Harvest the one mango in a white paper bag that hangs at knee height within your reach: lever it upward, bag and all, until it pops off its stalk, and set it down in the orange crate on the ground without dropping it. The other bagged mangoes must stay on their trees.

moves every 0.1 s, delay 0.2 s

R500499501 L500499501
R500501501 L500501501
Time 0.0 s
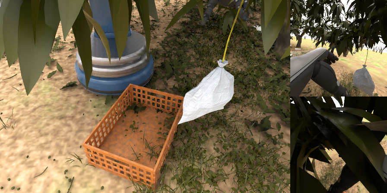C540 R421561411586547480480495402136t521485675i530648677m506649678r482650673l460647646e298544534 L581575472477555420423541550136t521515675i530352677m506351678r482350673l460353646e533572638

R500505501e501506499 L500505501e500507498
R500512501e500513499 L500512500e500515498
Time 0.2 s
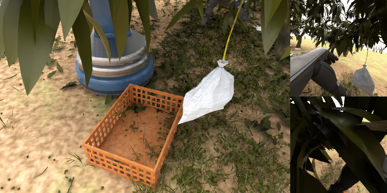C540 R421561411586547480480495402136t521485675i530648677m506649678r482650673l460647646e298544534 L581576472477555420423541550136t521515675i530352677m506351678r482350673l460353646e533572638

R500518501e500520499 L500518500e500521498
R500522500e501523500 L500522500e500522499
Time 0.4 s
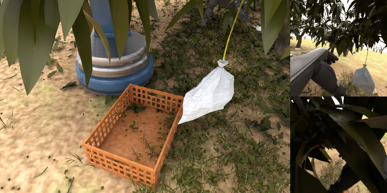C540 R421564411586547480480495402136t521485675i530648677m506649678r482650673l460647646e298546534 L581579472477555420423541550136t521515675i530352677m506351678r482350673l460353646e533574638

R500525500e502523500 L500525501e500522500
R500525501e501523500 L499524501e500521500
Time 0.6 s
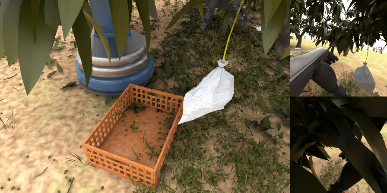C540 R421569411586547480480495402136t521485675i530648677m506649678r482650673l460647646e299551534 L581584472477555420423541550136t521515675i530352677m506351678r482350673l460353646e533579638

R500522501e501522500 L499522501e500522499
R499519501e501522500 L500520501e500522498
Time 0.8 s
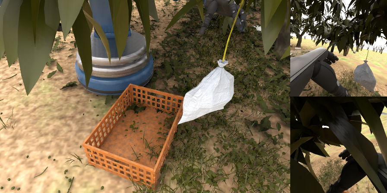C540 R421575411586547480480495402136t521485675i530648677m506649678r482650673l460647646e299556534 L581589472477555420423541550136t521515675i530352677m506351678r482350673l460353646e533584638

R499519501e501521499 L500520501e500522498
R500520501e500521499 L500519500e500522498
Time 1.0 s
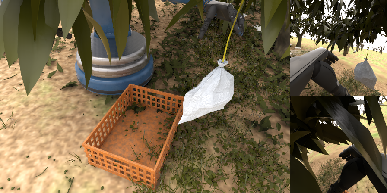C540 R421579411586547480480495402136t521485675i530648677m506649678r482650673l460647646e299561534 L581594472477555420423541550136t521515675i530352677m506351678r482350673l460353646e533588638

R500520501e501521499 L500519500e500522498
R500519501e501521499 L500519500e500521498
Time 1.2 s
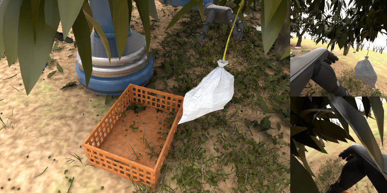C540 R421584411586547480480495402136t521485675i530648677m506649678r482650673l460647646e299565534 L581598472477555420423541550136t521515675i530352677m506351678r482350673l460353646e533593638

R500518501e500520499 L500518501e500521499
R500519500e500520498 L500519501e500521499
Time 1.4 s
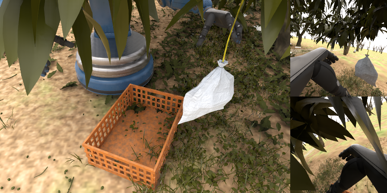C540 R421588411586547480480495402136t521485675i530648677m506649678r482650673l460647646e299570534 L581603472477555420423541550136t521515675i530352677m506351678r482350673l460353646e533597638

R500519500e501521499 L500520501e500522499
R500519501e501521499 L500520500e500522499
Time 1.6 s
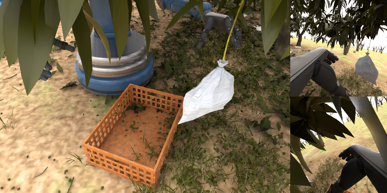C540 R421593411586547480480495402136t521485675i530648677m506649678r482650673l460647646e299574534 L581607472477555420423541550136t521515675i530352677m506351678r482350673l460353646e533602638

R500517501e500520499 L500517500e499522498
R500512501e499516498 L500511501e499520498
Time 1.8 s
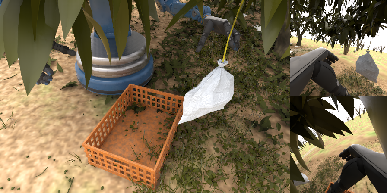C540 R421597411586547480480495402136t521485675i530648677m506649678r482650673l460647646e299579534 L581612472477555420423541550136t521515675i530352677m506351678r482350673l460353646e533606638

Re499509498 L500505501e500512499
hold
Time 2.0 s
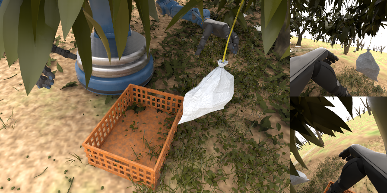C540 R421600411586547480480495402136t521485675i530648677m506649678r482650673l460647646e298583534 L581615472477555420423541550136t521515675i530352677m506351678r482350673l460353646e533611638

hold
hold
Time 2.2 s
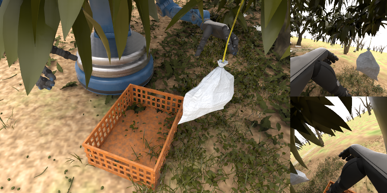C540 R421600412586546480480495402136t521485675i530648677m506649678r482650673l460647646e298583534 L581615472477555420423541550136t521515675i530352677m506351678r482350673l460353646e533612638

hold
L500500493501502500500
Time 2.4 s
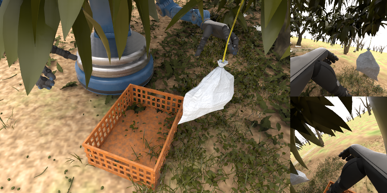C540 R421600411586547480480495402136t521485675i530648677m506649678r482650673l460647646e298583534 L581615472477555420423541550136t521515675i530352677m506351678r482350673l460353646e533611638

L501500483503504501500
R500500500 L504502468505507501500
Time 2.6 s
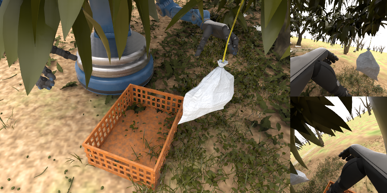C540 R421600412586547480480495402136t521485675i530648677m506649678r482650673l460647646e298583534 L581615471476555420424540551136t521515675i530352677m506351678r482350673l460353646e535611637

L506504456506510502500
L508504449507511502500
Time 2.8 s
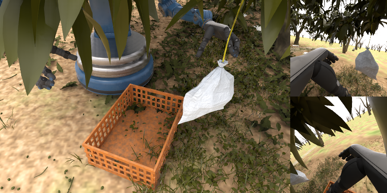C540 R421600411586547480480495402136t521485675i530648677m506649678r482650673l460647646e298583534 L581616464471558423426538556136t521516675i530352677m506351678r482350673l460353646e543610632

L509504447508511501500
L509503447508511501500
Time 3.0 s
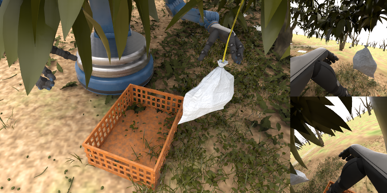C540 R421600411586547480480495402136t521485675i530648677m506649678r482650673l460647646e298583534 L583617453463560429431533564136t521516675i530352677m506351678r482350673l460353646e557606622

L510503448507510501500
L510503452506509501500
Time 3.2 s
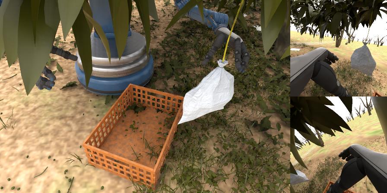C540 R422600411586547480480495402136t521485675i530648677m506649678r482650673l460647646e298583534 L584619442456564436436528572136t521516675i530352677m506351678r482350673l460353646e571599611

L508502456506508501500
L508501459506507500500e518479447
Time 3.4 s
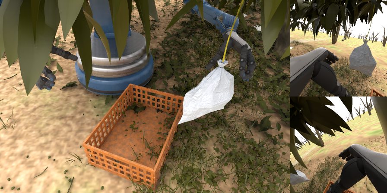C540 R421600411586547480480495402136t521485675i530648677m506649678r482650673l460647646e298583534 L586620431451566443442524578136t521515675i530352677m506351678r482350673l460353646e581592599

L507502461506507500500e507486446
L507502461506507500500e491498442
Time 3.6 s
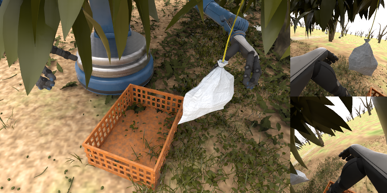C540 R422600411586547480480495402136t521485675i530648677m506649678r482650673l460647646e298583534 L587621423446568450447519582136t521516675i530352677m506351678r482350673l460353646e586587587

L503502462506508501500e483501439
L499501464506508501500e484495440
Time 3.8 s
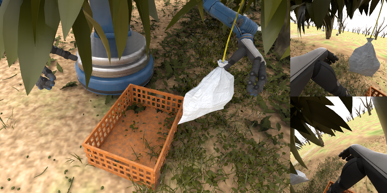C540 R422600411586547480480495402136t521485675i530648677m506649678r482650673l460647646e298583534 L589622415443569456452515586136t521516675i530352677m506351678r482350673l460353646e585586575

L499500466506508500500e481492439
L495501470506509500500e480488440
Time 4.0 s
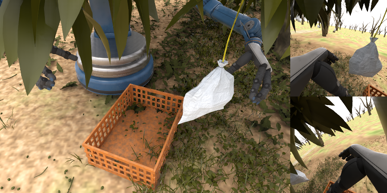C540 R422600411586547480480495402136t521485675i530648677m506649678r482650673l460647646e298583534 L589622407438570464458510590136t521516675i530351677m506351678r482350673l460353646e582585562

L491500474506510501500
L490499483506508500500
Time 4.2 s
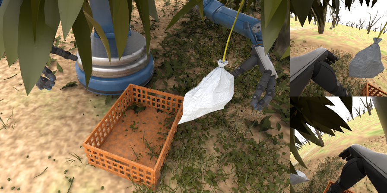C540 R421600411586547480480495402136t521485675i530648677m506649678r482650673l460647646e298583534 L588623401435570472465505594136t521516675i530351677m506351678r482350673l460353646e578583549

L492497491504505499500
L495498498502503499500
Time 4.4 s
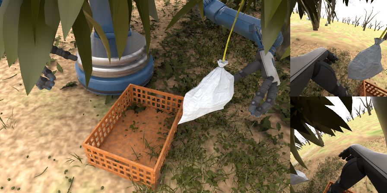C540 R421600411586547480480495402136t521485675i530648677m506649678r482650673l460647646e298583534 L586623397432571480472500596136t521516675i530351677m506351678r482350673l460353646e576578539

L498498500
hold
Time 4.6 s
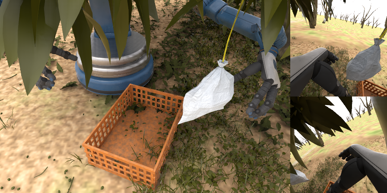C540 R421600411586547480480495402136t521485675i530648677m506649678r482650673l460647646e298583534 L585623396432571483475498597136t521516675i530351677m506351678r482350673l460353646e576576536

hold
hold
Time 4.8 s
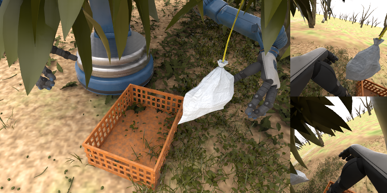C540 R421600411586547480480495402136t521485675i530648677m506649678r482650673l460647646e298583534 L585623396432571483475498597136t521516675i530351677m506351678r482350673l460353646e576576536

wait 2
L499497501
hold
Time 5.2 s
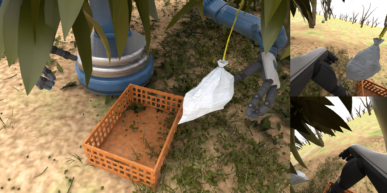C540 R421600411586547480480495402136t521485675i530648677m506649678r482650673l460647646e298583534 L585623396432571483475499597136t521516675i530351677m506351678r482350673l460353646e576576537

hold
hold
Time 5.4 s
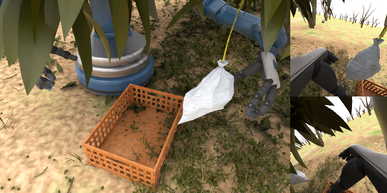C540 R421600411586547480480495402136t521485675i530648677m506649678r482650673l460647646e298583534 L585623396432571483475499597136t521516675i530351677m506351678r482350673l460353646e576576537

L494497498t500498501i500502501m500502500r500502500l500501501
L485494495499499501500t500496501i500505501m500505500r500505500l500503502
L472491493t500496501i500505501m500505500r500505500
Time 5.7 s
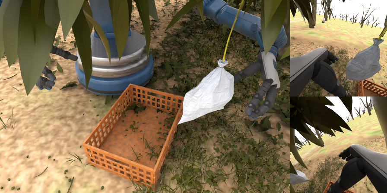C540 R422600411586547480480495402136t521485675i530648677m506649678r482650673l460647646e298583534 L584623396432571483475499597136t521515675i530352677m506351678r482351673l460353646e576577537

L463489492499499501500t500494501i500502500m500505500r500505500l500502501
L459486493499500501500t500494500m500505500r500505500l500503502
